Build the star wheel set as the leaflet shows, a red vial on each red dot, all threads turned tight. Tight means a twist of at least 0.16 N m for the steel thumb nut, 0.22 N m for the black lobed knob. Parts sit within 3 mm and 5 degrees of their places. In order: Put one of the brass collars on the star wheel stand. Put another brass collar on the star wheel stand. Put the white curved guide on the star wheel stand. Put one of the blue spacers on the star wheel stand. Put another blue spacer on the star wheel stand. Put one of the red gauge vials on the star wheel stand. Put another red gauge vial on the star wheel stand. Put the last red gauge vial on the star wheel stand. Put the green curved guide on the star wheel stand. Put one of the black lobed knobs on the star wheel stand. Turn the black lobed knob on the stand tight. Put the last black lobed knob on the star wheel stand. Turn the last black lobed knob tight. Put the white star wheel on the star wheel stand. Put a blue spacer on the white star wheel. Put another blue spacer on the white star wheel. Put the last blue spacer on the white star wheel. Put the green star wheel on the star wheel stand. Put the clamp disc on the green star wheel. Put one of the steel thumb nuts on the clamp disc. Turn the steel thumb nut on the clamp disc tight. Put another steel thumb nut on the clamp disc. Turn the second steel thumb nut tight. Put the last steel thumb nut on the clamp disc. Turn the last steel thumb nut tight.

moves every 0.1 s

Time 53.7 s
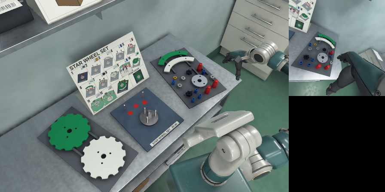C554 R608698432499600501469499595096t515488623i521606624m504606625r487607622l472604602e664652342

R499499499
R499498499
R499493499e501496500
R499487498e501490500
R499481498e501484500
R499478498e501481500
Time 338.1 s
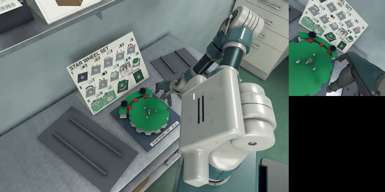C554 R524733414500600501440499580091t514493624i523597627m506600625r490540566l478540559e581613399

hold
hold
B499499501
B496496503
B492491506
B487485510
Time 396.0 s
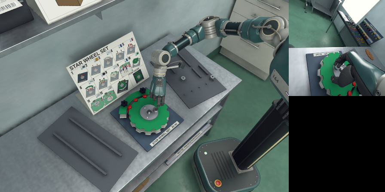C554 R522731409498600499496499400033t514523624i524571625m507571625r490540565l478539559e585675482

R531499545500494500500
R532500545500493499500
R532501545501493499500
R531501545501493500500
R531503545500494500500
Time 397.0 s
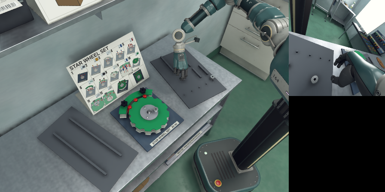C554 R554738458498600498519498402033t514523624i524571625m507571625r490540566l478539559e606639503

R523526533501495500500
R517530523500496500500
R510526511
R504518504
R501508500501499500500
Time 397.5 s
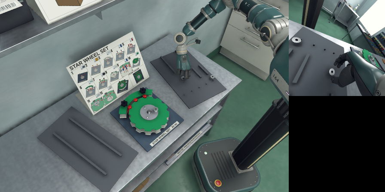C554 R560750467498600498523498403033t514523624i524571625m507571625r490540566l478539559e607643502

R501502499
hold
hold
R501503499
R501507499
R501511499
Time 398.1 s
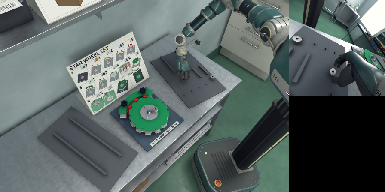C554 R560752467498600498524499403033t514523624i524571625m507571625r490540566l478539559e607646502

R500513499
R501510499
R501506500
hold
R501501499
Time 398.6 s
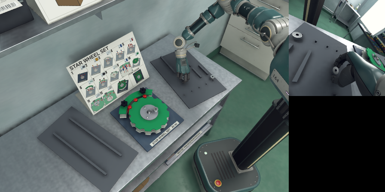C554 R560757467498600498524499403033t514523624i524571625m507571625r490540566l478539559e608651502

hold
Rt501505500i500495500m500495500
hold
Rt500505500i500495500m500495500
Rt500504500i500495500m500495500
R501499499t500504500
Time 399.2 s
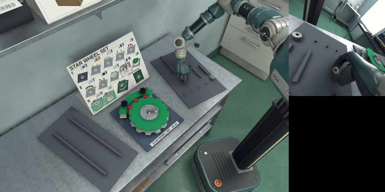C554 R560757467498600498524499403022t515528624i524565625m507565626r490540566l478539559e608651502

Rt501505499i499498499m500498499r500500499
Rt501512496i499496498m499496497r500500497l501501498
Rt502517495i498493498m499494497l501501497
Rt501515495i499492498r500500497
Ri499490498m500492498r500500497l501500498
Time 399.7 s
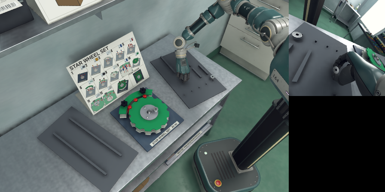C554 R560757467498600498524499403019t515531624i524565625m506563625r490540563l479540557e608651502

Rt501514496i499490497l500500498
Rm500492497r500500497l500500498
Rt501515496l500500498
R501495499m500493497r500500497l500501498
R501488499
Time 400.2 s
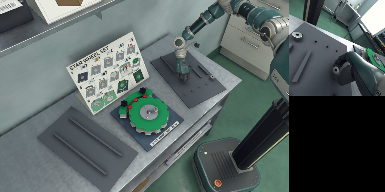C554 R560756467498600498524499403018t515530624i524563625m506562625r491540559l479540554e608650502

R498477496500501500500i498492498r499501498l500501498
R493467491500502500500
R485464482500503500500
R477468474500504500500r500501499l500501499
R472475468500505500500
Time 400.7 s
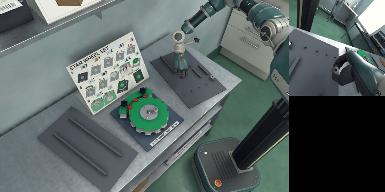C554 R553741460498600499520499402018t515530624i524564625m506562625r490541557l478541552e607642502

R469481464500505500500
R468486463500505500500r500502499e489532492
R467489462500505500500e483534488
R467491462500505500500
R467493462500506500500
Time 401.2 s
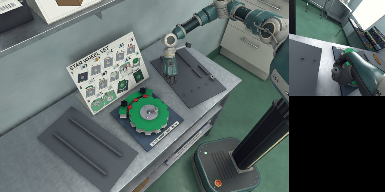C554 R536734441499600499511499401018t515530624i524564625m506562625r490543556l478542551e600658498

R467495463500506500500
R467496462500505500500
R467496462500505501500
R466496462500505501500
R467498462500505500500
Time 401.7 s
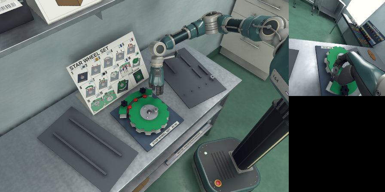C554 R518732421499600499502499400018t515530624i524564625m506562625r490543556l478542551e586672484

R467499462500505500500
R469500464500505501500
R473503468500505501500e475507470
R480506477500504500500
R489509487
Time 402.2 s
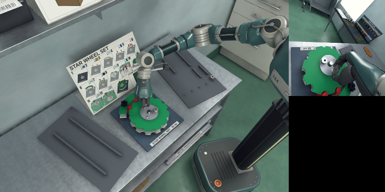C554 R502733404500600500494500400018t515530624i524564625m506562625r490543556l478542551e573678468

R497508495500501501500
hold
hold
hold
hold
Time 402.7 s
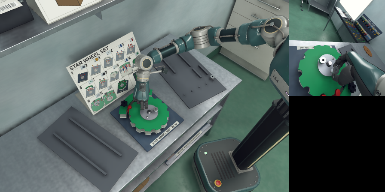C554 R501735403499600499493499400018t515530624i524564625m506562625r490543556l478542551e572679466

R501502498501500498500
R501504498501500497500
R501503498501500498500t501516495m500494498
R501501499
R501501500
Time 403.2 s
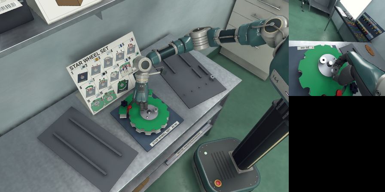C554 R501737402502600501493501400018t514530624i524564625m506563625r490543556l478542551e571679465

R501501500
R501502499
R501502499
hold
hold
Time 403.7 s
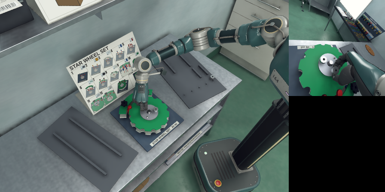C554 R501738403502600501493501400018t514530624i524564625m506563625r490543556l478542551e571680464

R501500499500508500500
R501500499500516500500
R502500499500520500500
R502500499500520500500
R501500499500520500500
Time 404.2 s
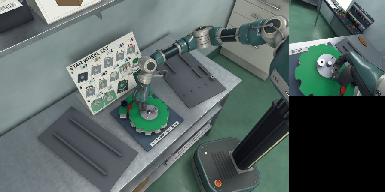C554 R501738403503600500467501405018t513530624i524563625m506563625r490543556l478542551e575680469

R501500499500518500500t503512497i499494498m500495498
R501500499500512500500t501504499i500498499m500498499
Rt500499500i500501500m500501500
Rt500499500i500502500m500501500
Rt500499500i500502500m500502500
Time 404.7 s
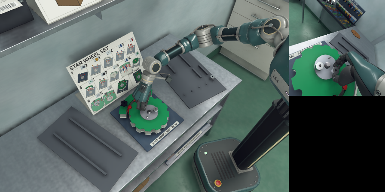C554 R501738403503600499451501413022t513527624i524565625m506564625r490543556l478542551e578680471

R502499499t500498500i500503500m500503500
R502499499t500497500i500504500m500504500
hold
Rt501499500m500503500r500498502l500499502
Rt502500500r500499504l501498503
